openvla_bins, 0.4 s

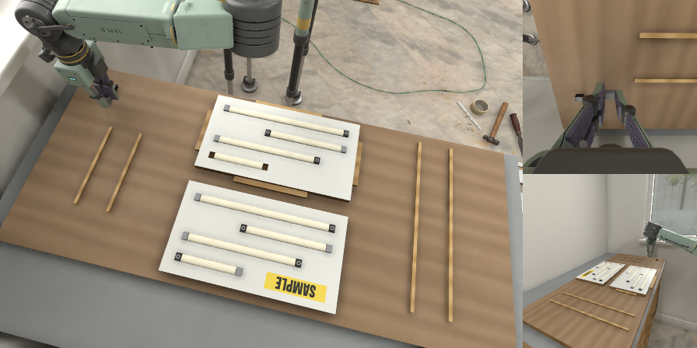R -383 -188 773, -3 38 92, -22 90 -38, 16. Base. Camera 737, 3 -37 -93

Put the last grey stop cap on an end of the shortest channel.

199 153 113 128 128 128 0 128 128 128
